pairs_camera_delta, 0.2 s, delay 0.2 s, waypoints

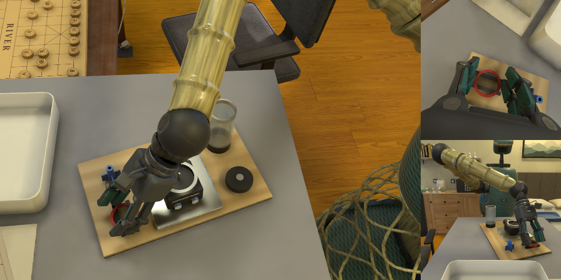R -175 140 829, -57 66 49, -45 -75 49, 56. Camera 813, 7 -58 -81

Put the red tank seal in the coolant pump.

position x=+12 y=-39 z=-46 rotation rx=-0.1 ry=-0.2 rz=+0.5 grip=-6
